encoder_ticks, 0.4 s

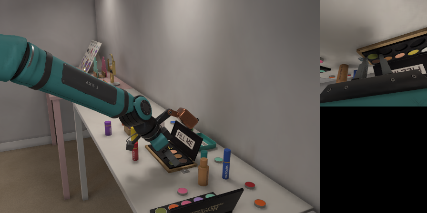R joints -2 -1 121 -30 31 48, 711 -38 29, 51 -24 -82, 42 91 0, 32. Camera 79 -654 492, 65 70 -30, 73 -68 0
2029,2040,3428,1712,2402,2599,32

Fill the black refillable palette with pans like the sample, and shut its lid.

2030,2031,3414,1731,2420,2576,32
